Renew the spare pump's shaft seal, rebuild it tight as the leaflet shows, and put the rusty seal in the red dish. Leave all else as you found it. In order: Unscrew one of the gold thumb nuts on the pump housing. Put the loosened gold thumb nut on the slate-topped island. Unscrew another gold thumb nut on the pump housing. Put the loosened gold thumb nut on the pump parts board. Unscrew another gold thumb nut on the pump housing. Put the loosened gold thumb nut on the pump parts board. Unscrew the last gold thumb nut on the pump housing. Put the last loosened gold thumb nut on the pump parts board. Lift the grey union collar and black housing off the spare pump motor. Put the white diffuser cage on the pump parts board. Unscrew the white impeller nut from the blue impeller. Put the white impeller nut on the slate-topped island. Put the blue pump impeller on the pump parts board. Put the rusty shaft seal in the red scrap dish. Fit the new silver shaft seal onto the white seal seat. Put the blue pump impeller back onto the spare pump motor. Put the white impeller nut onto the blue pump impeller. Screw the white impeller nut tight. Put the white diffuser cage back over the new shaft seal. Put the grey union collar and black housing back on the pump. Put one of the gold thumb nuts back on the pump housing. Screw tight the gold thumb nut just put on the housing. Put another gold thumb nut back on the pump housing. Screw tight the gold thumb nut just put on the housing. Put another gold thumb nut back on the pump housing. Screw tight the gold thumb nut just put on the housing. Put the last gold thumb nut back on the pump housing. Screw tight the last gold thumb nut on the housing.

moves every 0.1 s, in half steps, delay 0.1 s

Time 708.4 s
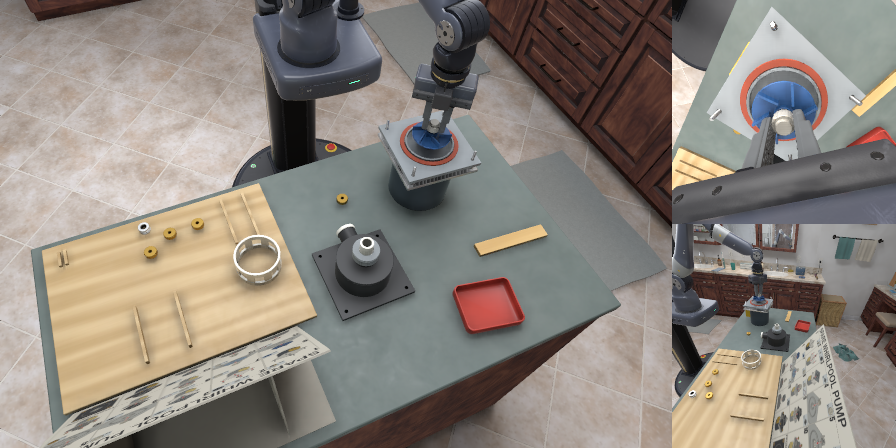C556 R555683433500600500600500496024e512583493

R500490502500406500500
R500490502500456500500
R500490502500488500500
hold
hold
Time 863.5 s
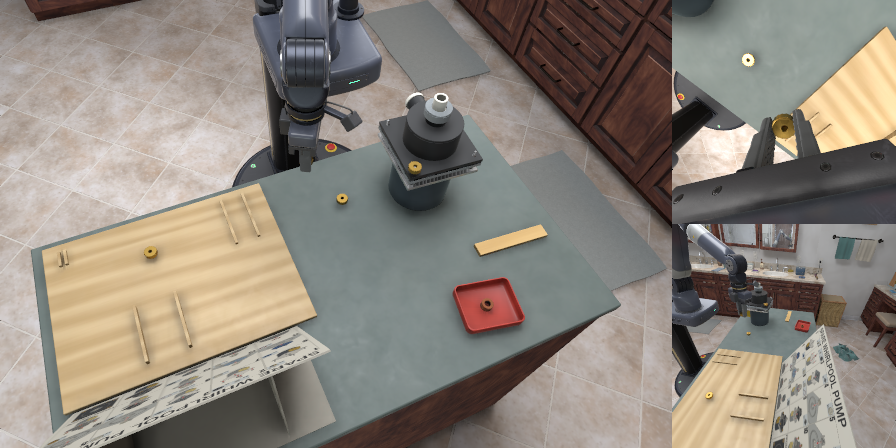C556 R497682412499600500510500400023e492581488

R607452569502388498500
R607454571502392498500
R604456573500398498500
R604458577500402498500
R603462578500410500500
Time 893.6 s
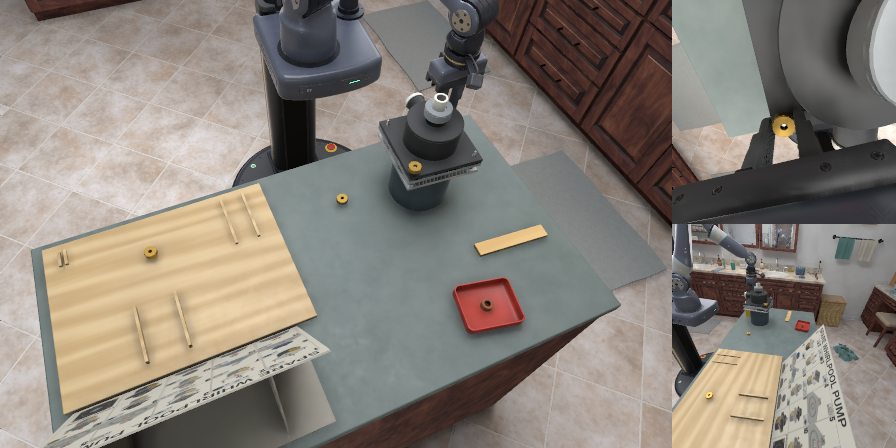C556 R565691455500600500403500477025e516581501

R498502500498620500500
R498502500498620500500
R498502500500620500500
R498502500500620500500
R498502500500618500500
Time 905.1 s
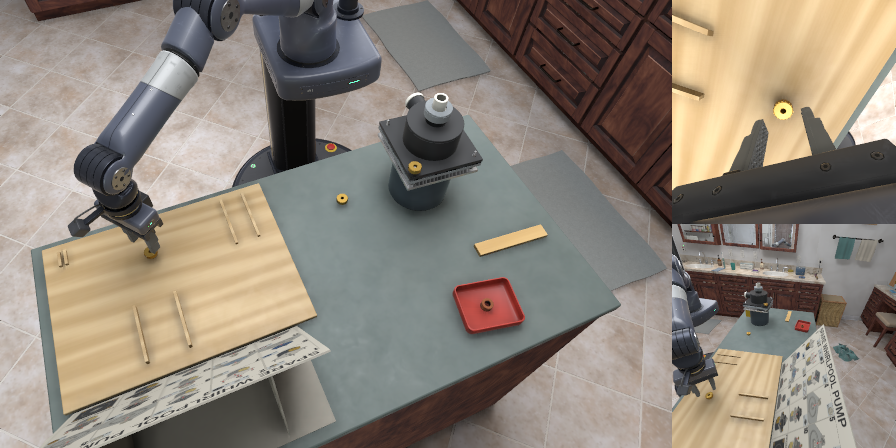C556 R410720382500600500412500548042e447631452

hold
hold
R502498500
hold
hold
R502498502
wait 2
R502520502
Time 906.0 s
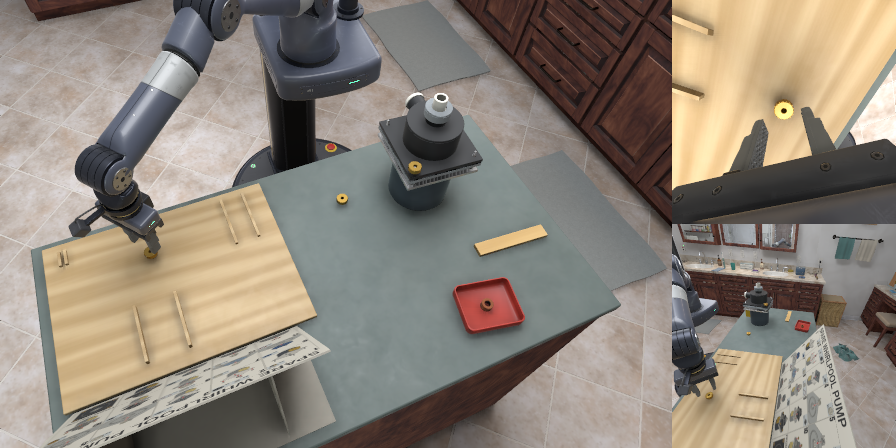C556 R410720382500600500412500548042e447631452

R502542502
R502552500
R502542500
R500524500
R500506502
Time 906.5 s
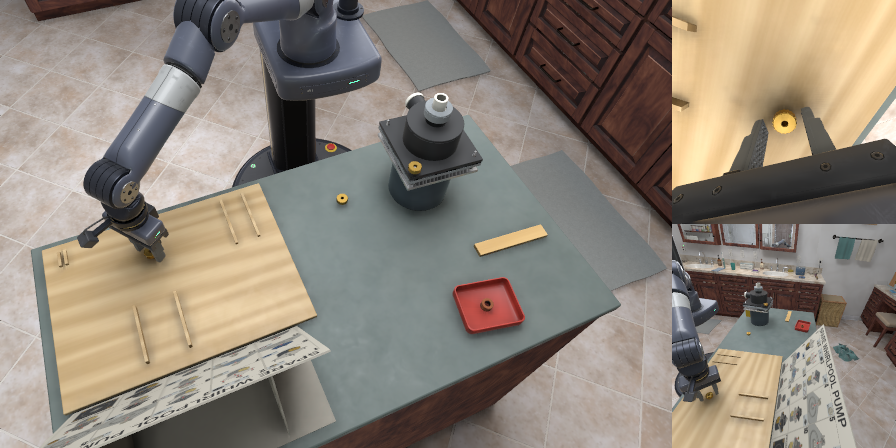C556 R410730382500600500412500548042e446636451

hold
R502498502500500500460
R502498502500500500460
R502498502500500500461
hold
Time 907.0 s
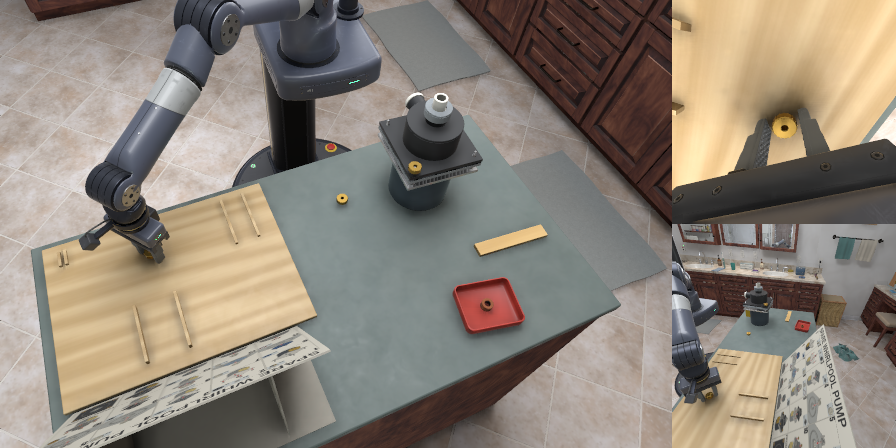C556 R410731382500600500412500548026e446636451

hold
hold
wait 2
R504476501500492500500
R512452500500484500500
R541434500498472500500
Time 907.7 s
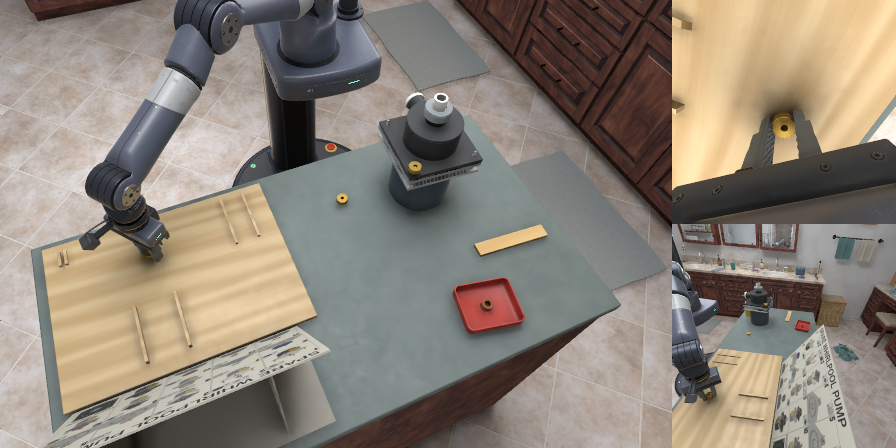C556 R411728382500600500410500544025e447633451

R574428498500458500500
R600432497500448502500
R616442498500442500500
R622450501500434498500
R626454499500428500500
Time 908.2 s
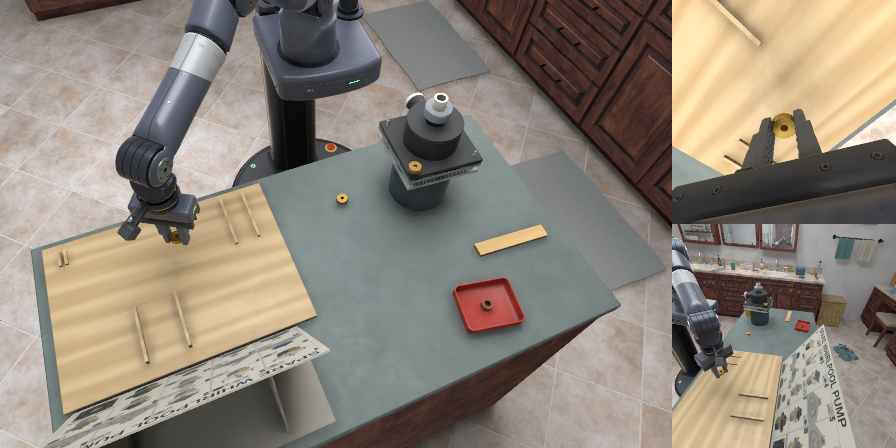C556 R434711382500600500400500501025e462615455

R628458502500422500500
R628460504502416500500
R627462506502410498500
R629464506500404498500
R627464508500398500500
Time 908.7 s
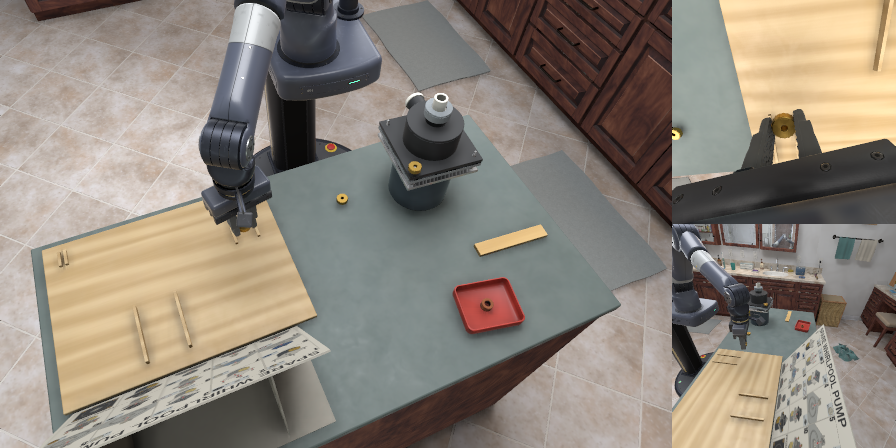C556 R466701382500600500423500436025e477605458

R628464510500392500500
R628466512500392498500
R626466514500394498500
R627466516500392500500
R629466518500390500500
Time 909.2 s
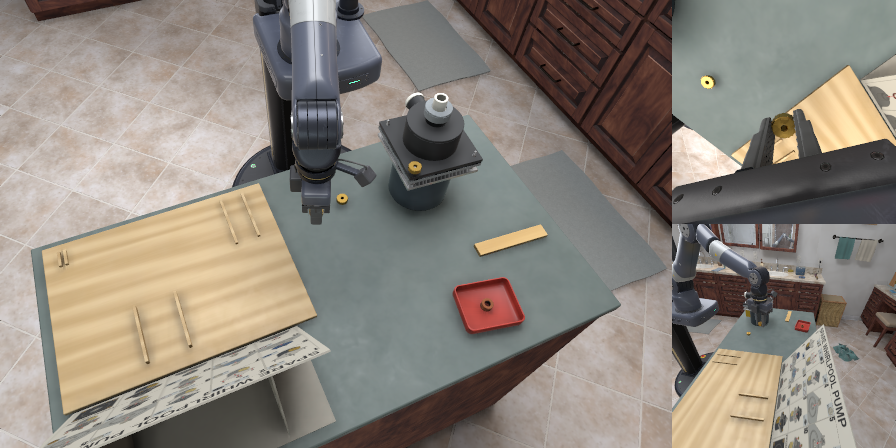C556 R504691385500600500521500402025e496599463

R628468522500394498500
R623470525500402498500
R625470530500406500500
R624470534500412500500
R624472542500416498500
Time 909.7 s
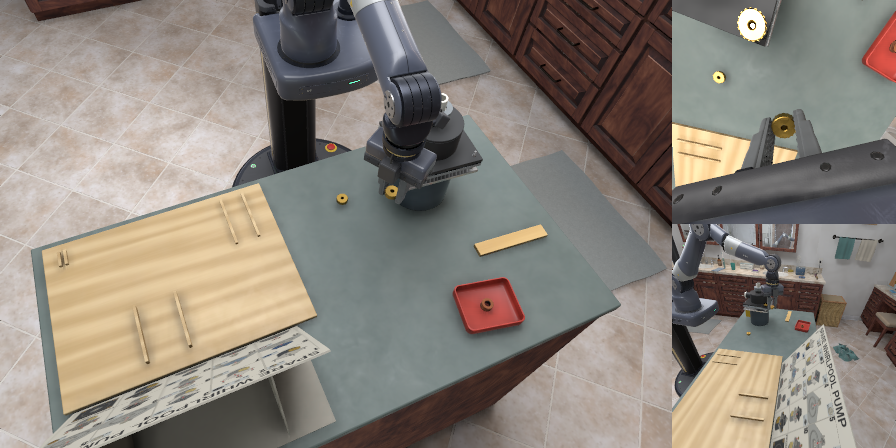C556 R535684391499600500587501452025e508598467

R619476549500424498500
R612478562500432498500
R602484572500438498500
R584492583500446500500
R563500585500454500500
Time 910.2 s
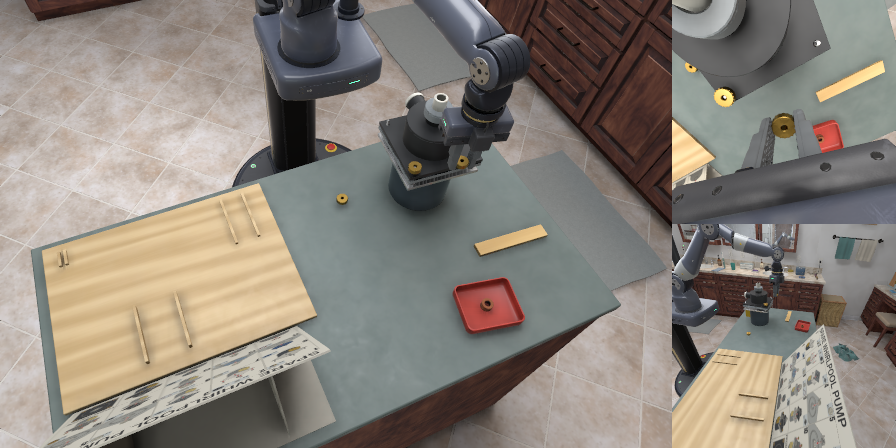C556 R569678408500600500597500525025e523596477

R542500571500466498500
R523502551500478498500
R509500528500488500500
hold
hold
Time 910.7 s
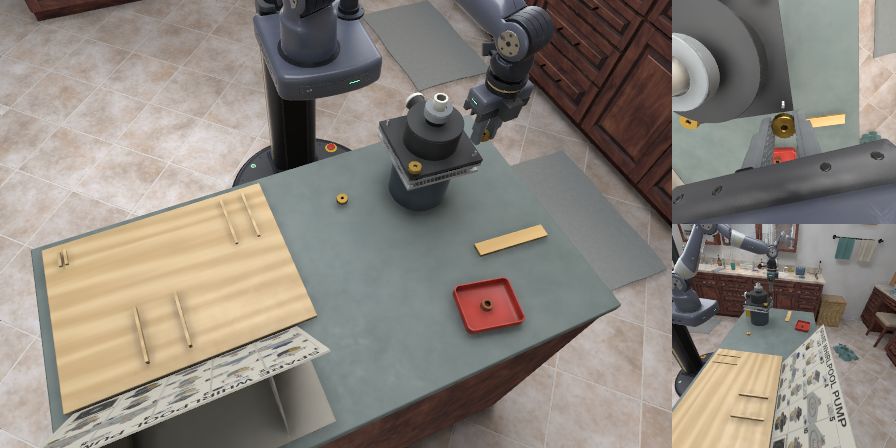C556 R577679423500600499588501547025e525592483

hold
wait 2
R496498501
R494498501
hold
R498498502
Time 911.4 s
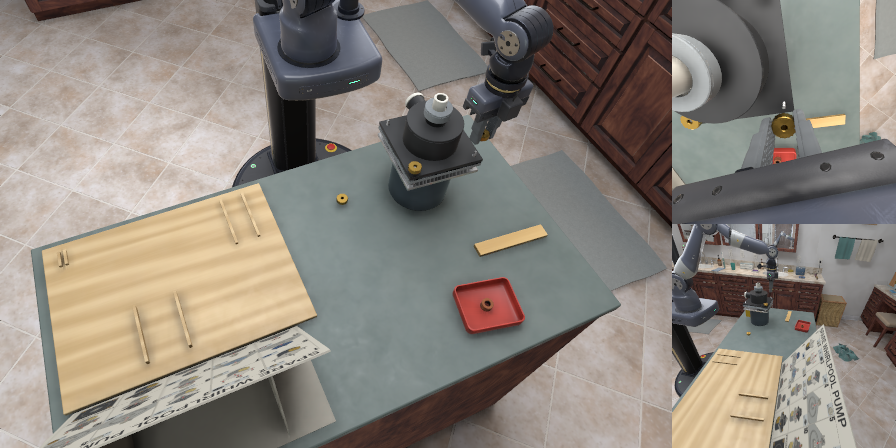C556 R577679422500600500589500547025e524592483

hold
R498502502
R498518502
R498536502
R498542502
R498538502
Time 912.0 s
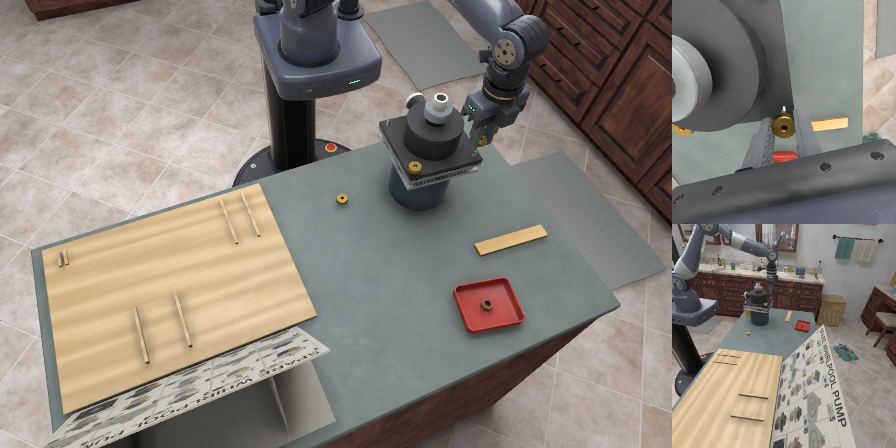C556 R577686422500600500589500547025e526594482

R498528500
R498522502
R498514502
hold
hold
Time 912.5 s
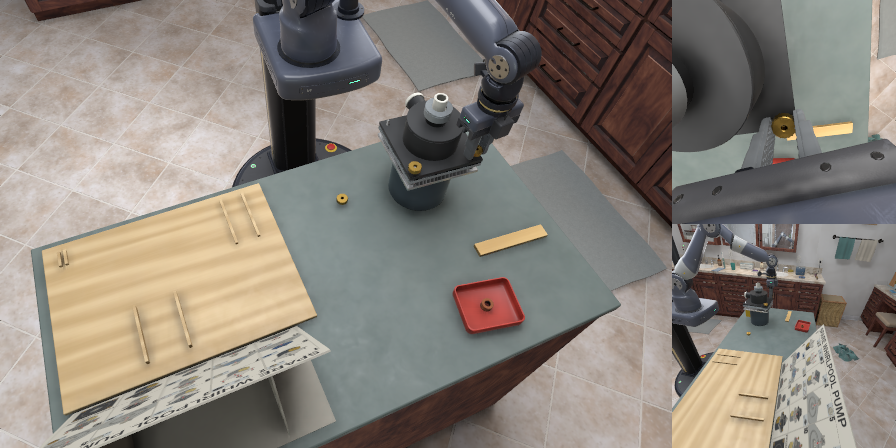C556 R577690422500600500589500546025e527595481

R500502500500550498500
R500502500500600498500
R500502500500620498500
R500502500500620498500
R500502500500622500500
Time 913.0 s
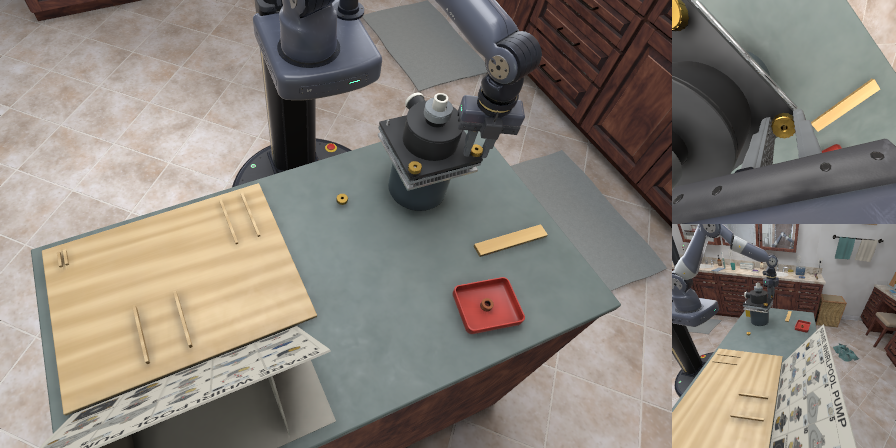C556 R577690422500600500598500480025e527595481

R500502500500622500500
R500502500498622498500
R500502500498622498500
R500502502500624500500
R500502502500622500500
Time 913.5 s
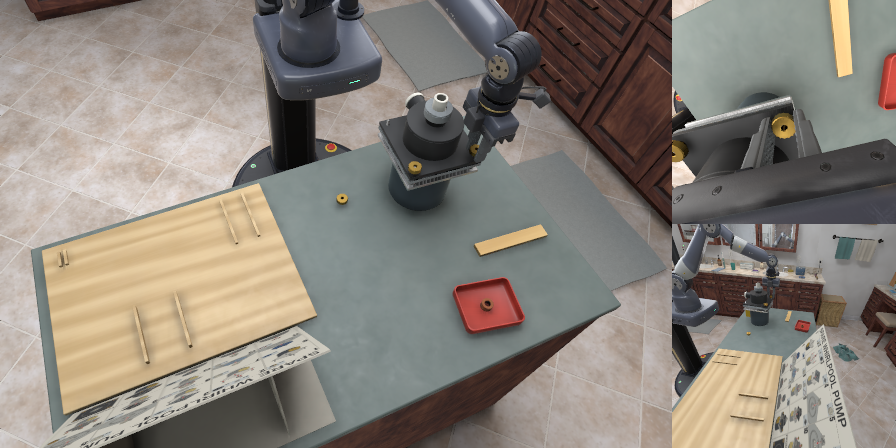C556 R577691422500600500513500401025e527595481

R500502502500622498500
R500502502500622498500
R500502502500624500500
R500502502500622500500
R500502502500622500500
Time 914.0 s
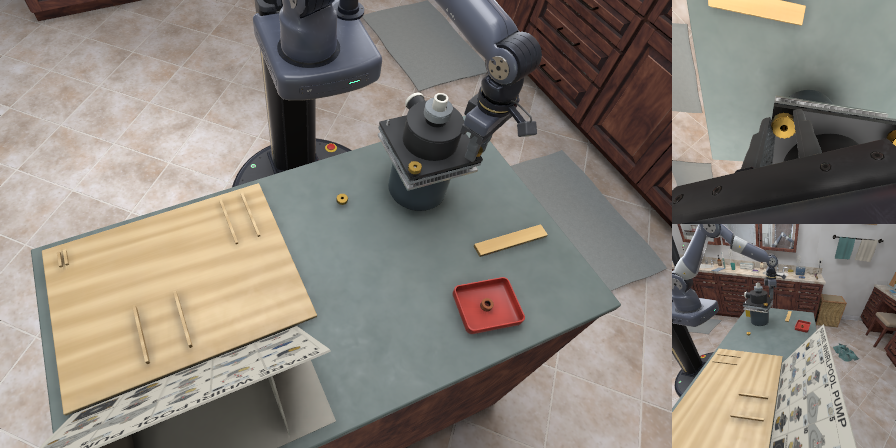C556 R577691422500600500416500446025e527595481

R500502502500622500500
R500502502498622500500
R500502502500620500500
R500502502500622500500
R500502502500624498500
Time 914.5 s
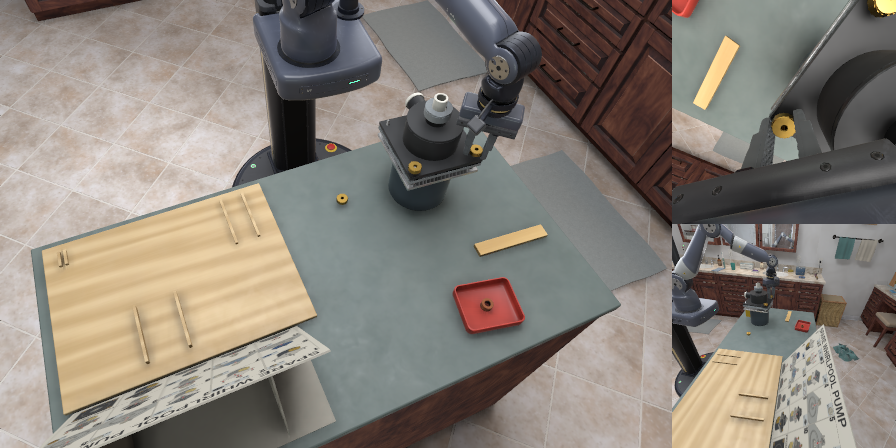C556 R577691422500600500409500542025e527595481

R500502502500622498500
R500502502500622500500
R500502502500620500500
R500502502498620500500
R500502502498624500500
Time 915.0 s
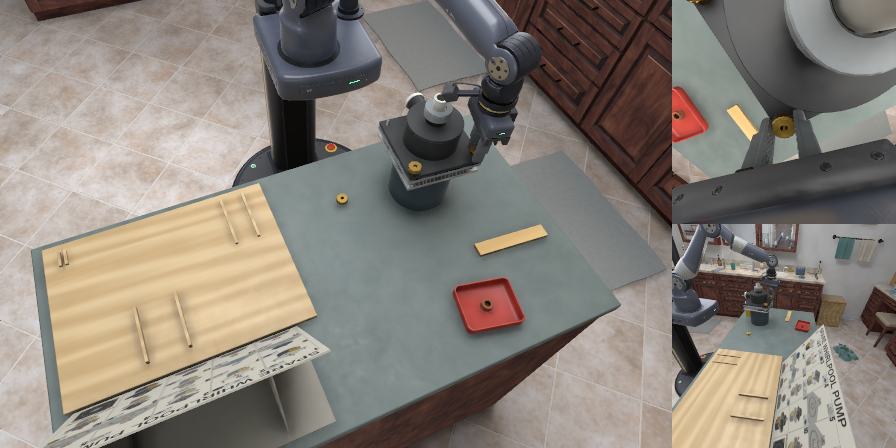C556 R577691422500600500510500599025e527595481

R500500500500612500500
R500500500500570500500
R500500500498528500500
hold
hold
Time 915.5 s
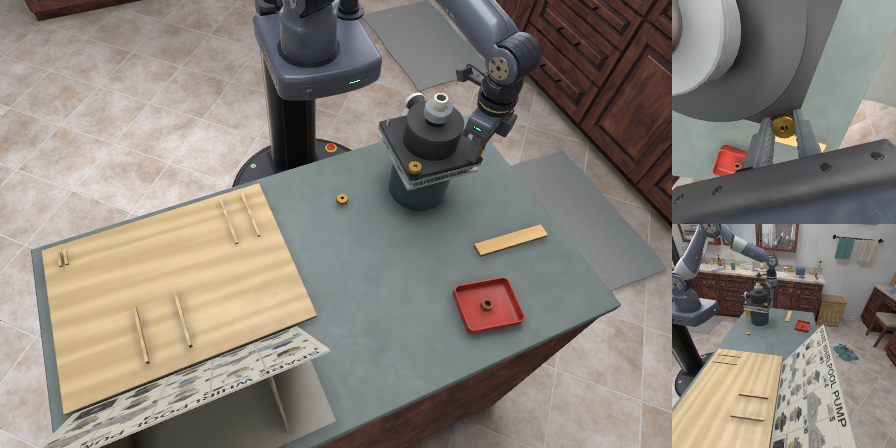C556 R577691422500600500560500580025e527595481

R500502500500500500510
hold
R498500502
hold
R498496502500492500500
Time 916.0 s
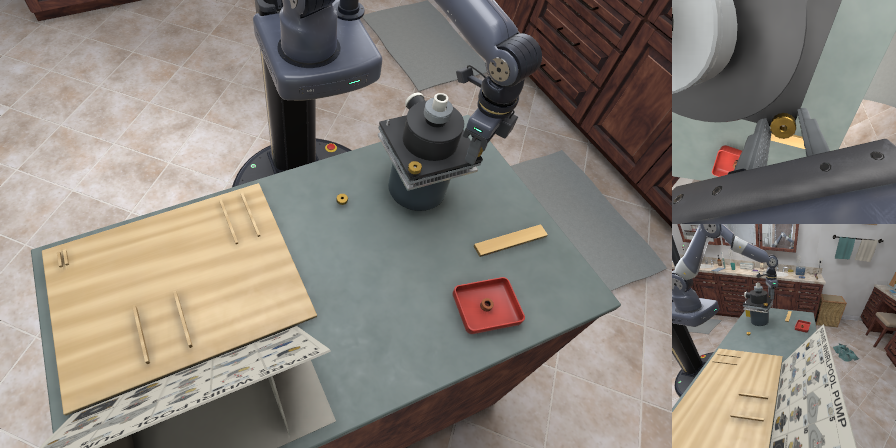C556 R577691422500600500560500580035e527596480

R498496502500450500500
R498494502500406500500
R498492502500386498500
R498494502500382498500
R498496502500380500500
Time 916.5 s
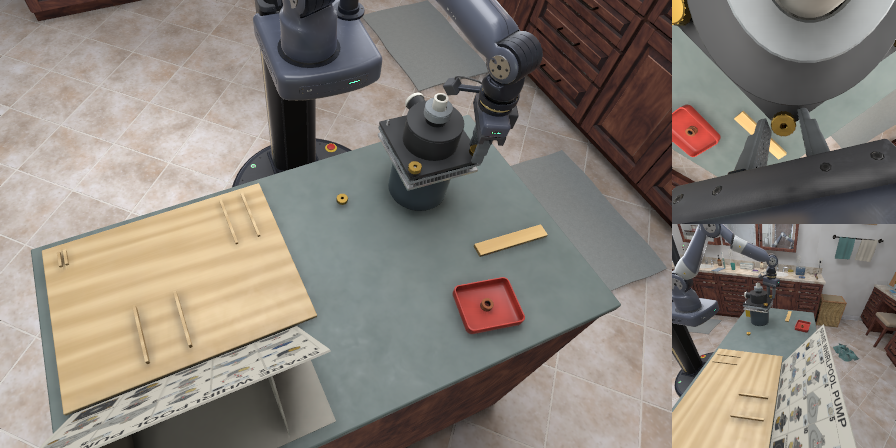C556 R577690422500600500484500599035e526595481

R498498502500380500500
R498498500500380500500
R496498499500380500500
R498498502500382500500
R498500502500378500500
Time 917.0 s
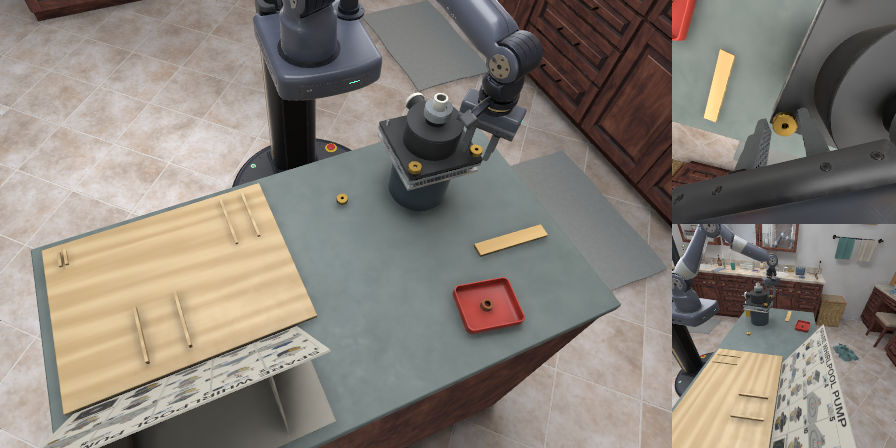C556 R577690422500600500404500528035e527595481

R498498502500380500500
R498498502500382500500
R498498502500380500500
R498500502500378500500
R498498502500380500500
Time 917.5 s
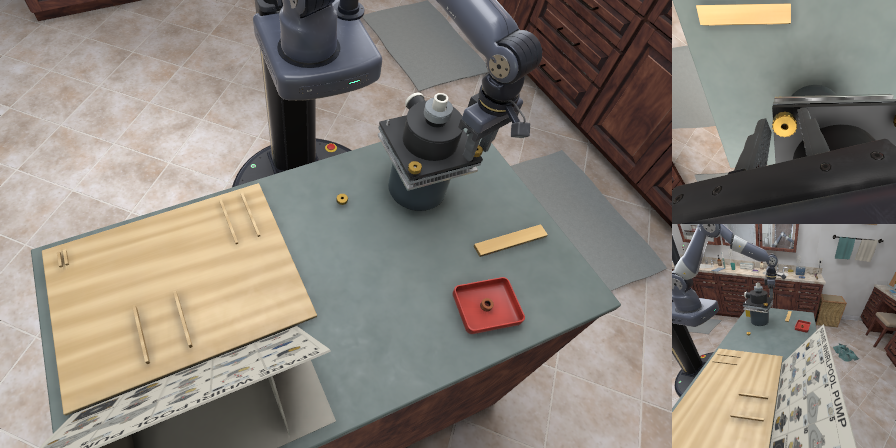C556 R577690422500600500426500433035e526595481

R498498502500382500500
R498498502500382500500
R498498502500380500500
R498498502500378500500
R498498502500378500500
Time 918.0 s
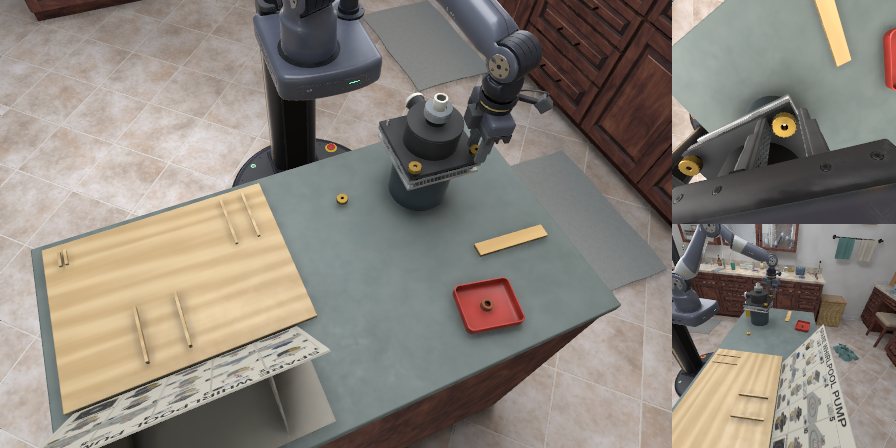C556 R577690423500600500538500407035e526595481

R498498500500380500500
R498498500500382500500
R498500502498380500500
R498500502498380500500
R498498502500380500500
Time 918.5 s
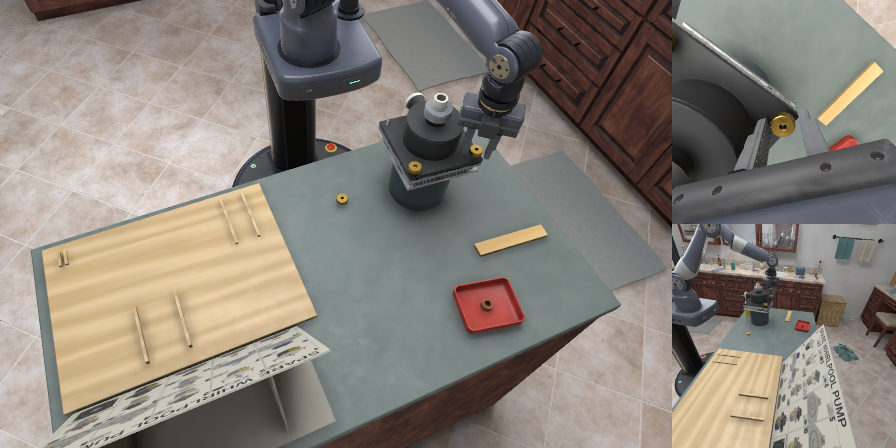C556 R577690422500600500600500494035e527595481

R498498502500388500466
R496498501500432500500
R496498501500474500500
hold
R500498502500508500500
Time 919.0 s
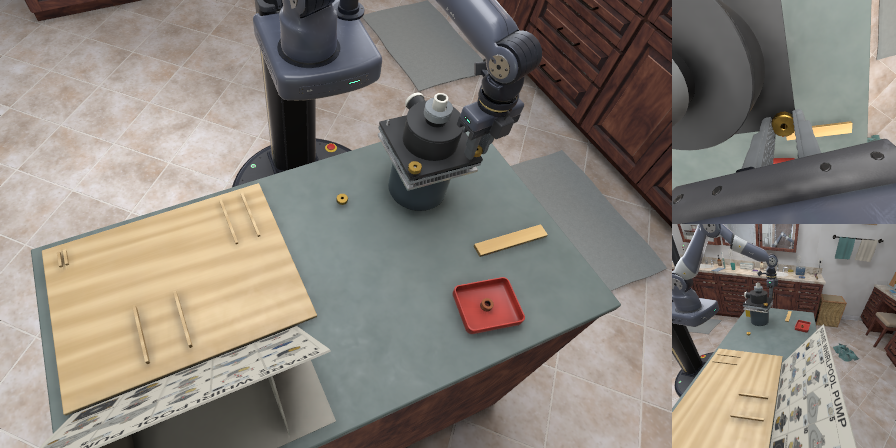C556 R577690422500600500588500547023e527595481

R500498502500550500500
R500500502500596500500
R500502502500616500500
R500502502500620500500
R500502502500620500500
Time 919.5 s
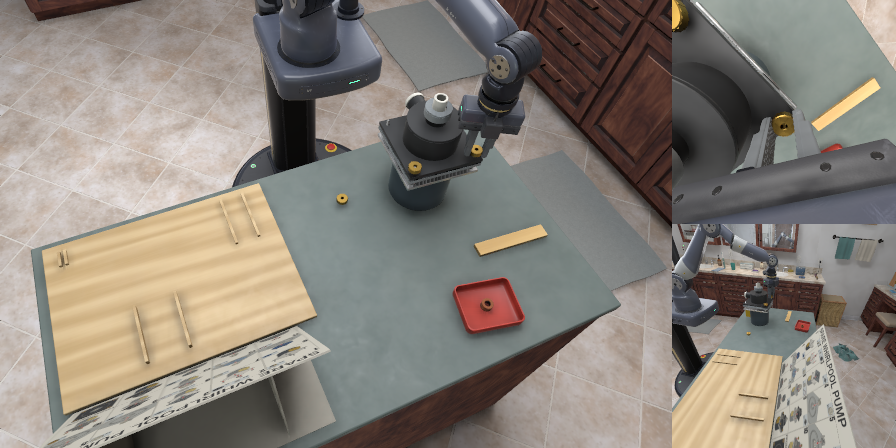C556 R577690422500600500595500469023e527595481

R500502502498622500500
R500502502498620500500
R500502502500622498500
R500502502500622498500
R500502502500620500500
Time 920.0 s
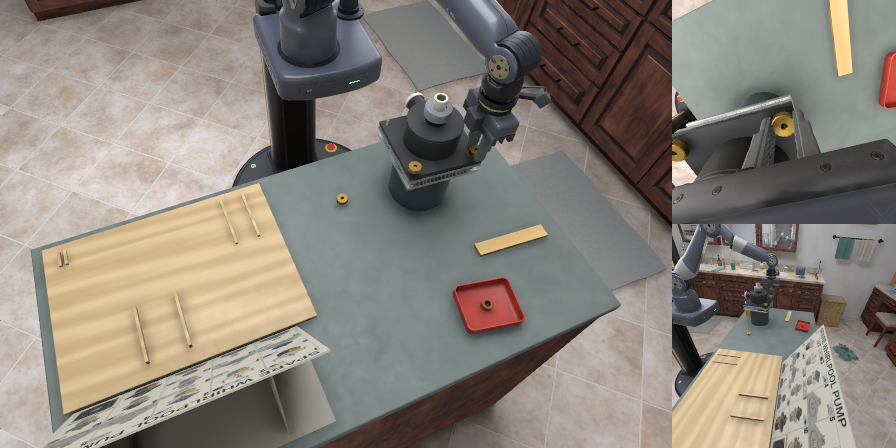C556 R577690422500600500512500401023e527595481

R500502502500620500500
R500502500498622500500
R500502500498620500500
R500502500498620500500
R500502500498622500500
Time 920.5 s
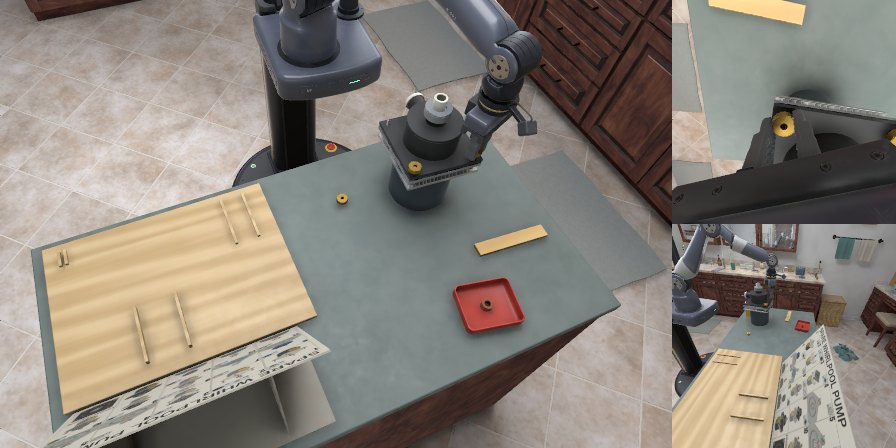C556 R577690423500600500417500445023e527595481

R500502500498624500500
R500502500498622500500
R500502500498620500500
R500502500500620500500
R500502500500622500500
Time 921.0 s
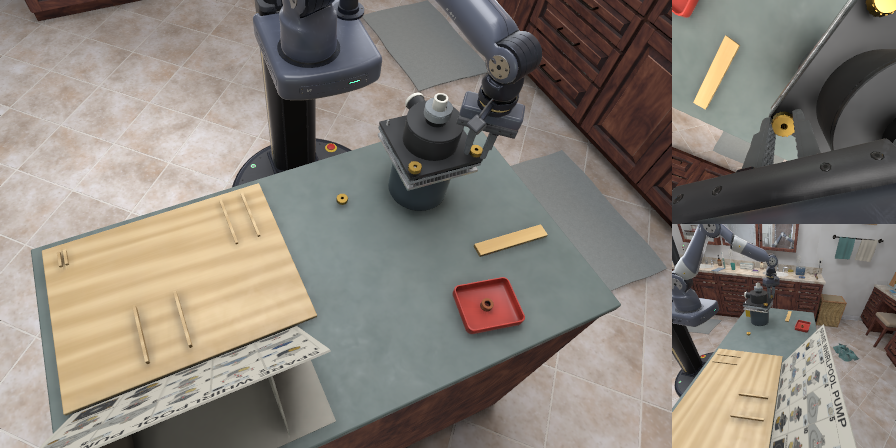C556 R577690423500600500409500542023e527595481

R498502500498622500500
R498502500498622500500
R498502500500624500500
R498502502498622500500
R498502502498622500500
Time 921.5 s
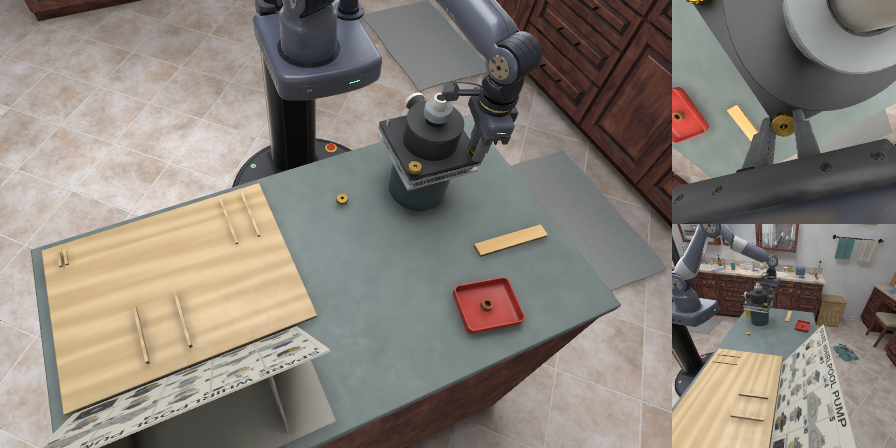C556 R577690422500600500510500599023e527595481

R498502502500612500500
R498502502500570500500
R498500502500526500500
hold
hold
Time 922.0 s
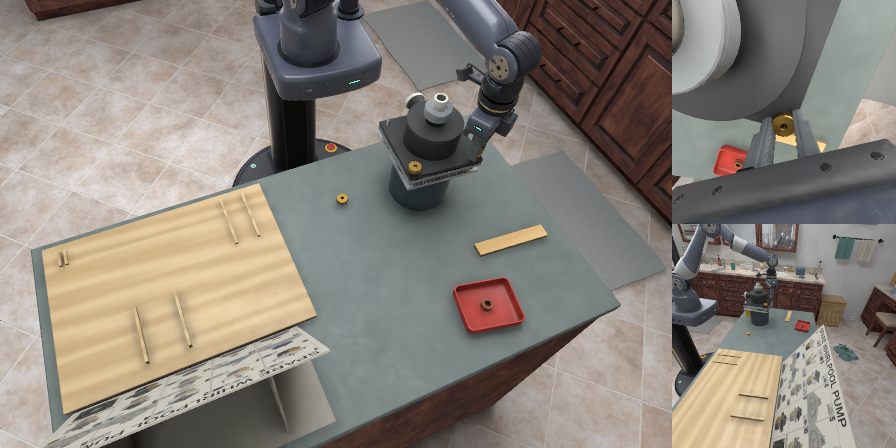C556 R577690422500600500560500580023e527595481

R498500502500500500511
hold
hold
hold
R498498500500490500500
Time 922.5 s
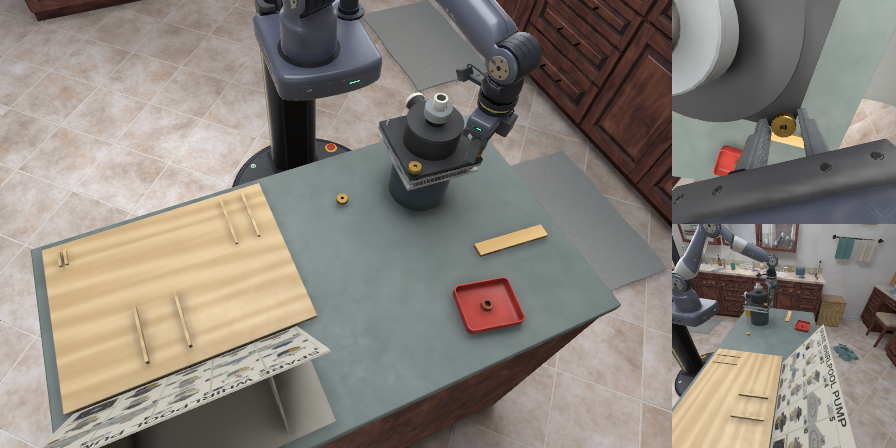C556 R577691422500600500560500580034e527595481

R498498500500450500500
R498498502500406500500
R498496502500384500500
R498496502500380500500
R498496502500378498500
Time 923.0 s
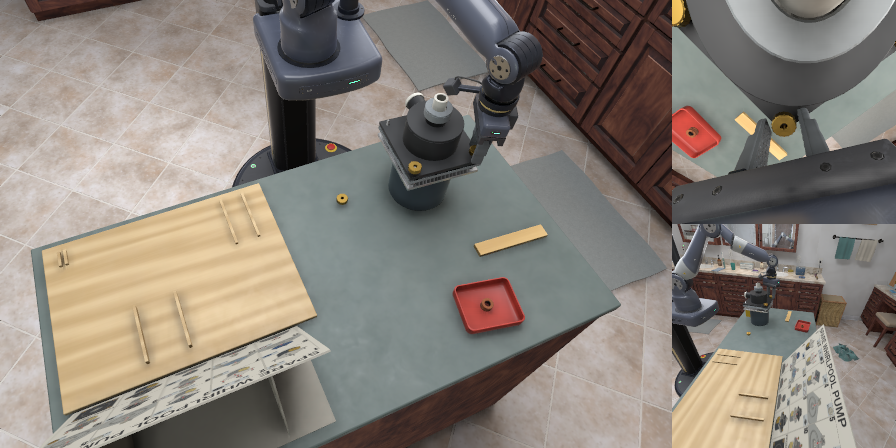C556 R577690422499600500483500599034e527595481

R498498502500380498500
R498498502500380500500
R498498502500380500500
R498498502500380500500
R498498502500380500500
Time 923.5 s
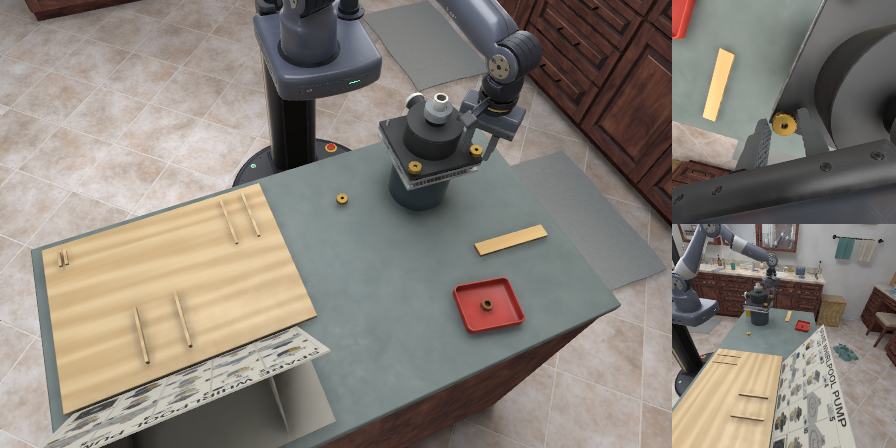C556 R577690422500600500408500539034e527595481

R498498502500380500500
R498498502500380500500
R498500500500380500500
R498500500500380500500
R498498502500382500500
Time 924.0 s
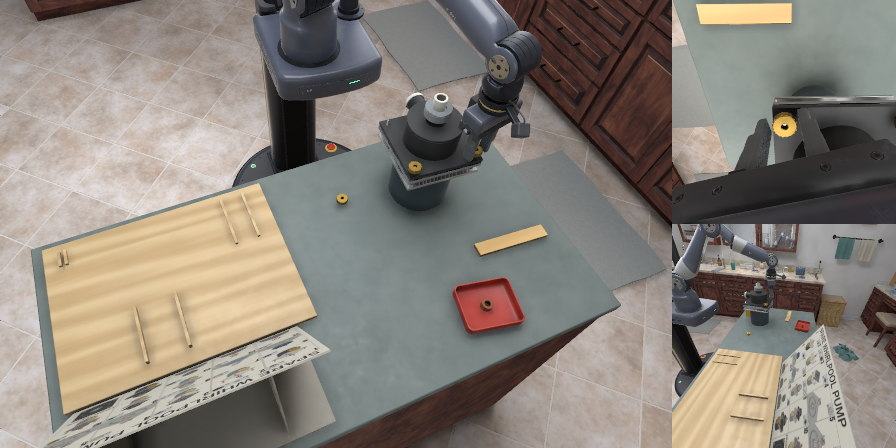C556 R577690422500600500434500425034e527595481

R498498502500382500500
R498498502500380500500
R498498502500380500500
R498498502500380500500
R498498502500378500500
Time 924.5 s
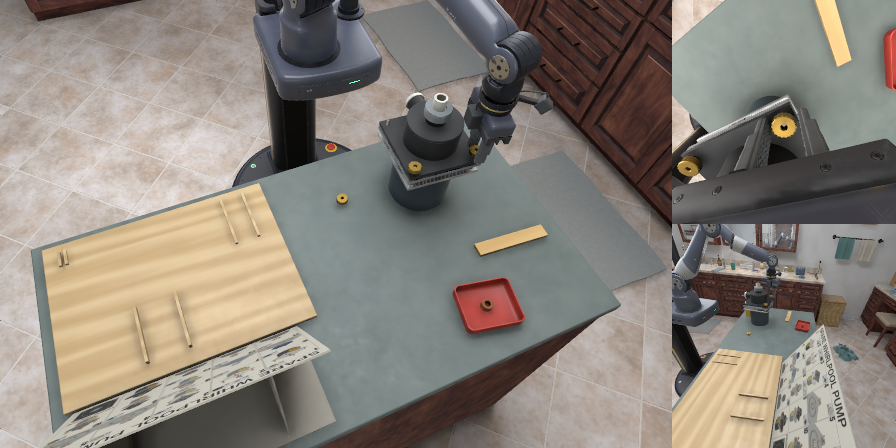C556 R577690422500600500538500408034e527595481

R498498502500380500500
R498498502498380500500
R498498502498380500500
R498498502500382500500
R498498502500378500500
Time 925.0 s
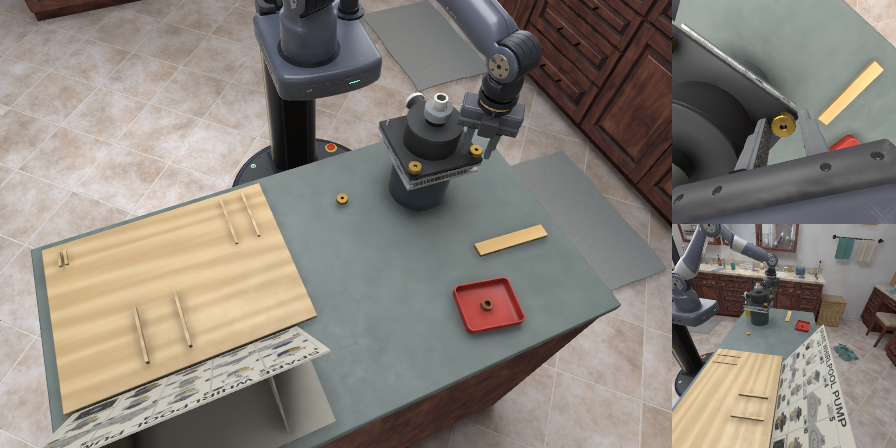C556 R577690423500600500599500483034e527595481

R498500500500388500466
R496498501500430500500
R496498501
R498498502500496500500
R498498502500508500500
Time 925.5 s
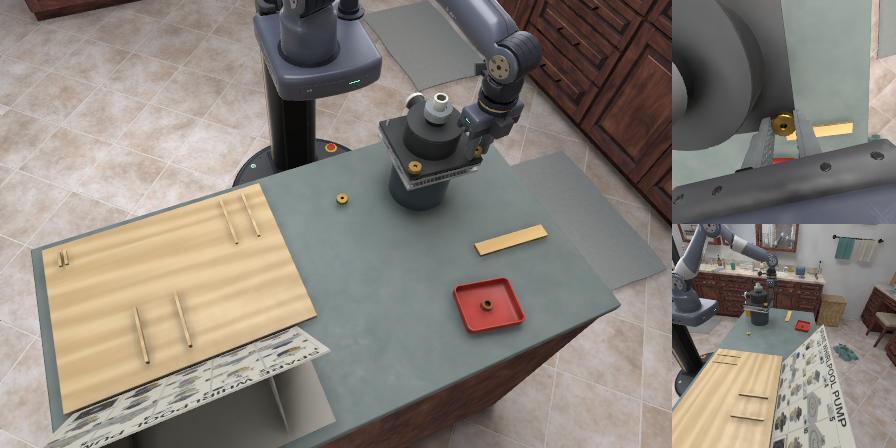C556 R577690422500600500589500546025e527595481

R498500502500550500500
R500500502500596498500
R500502502500616498500
R500504502500620500500
R500504502500620500500
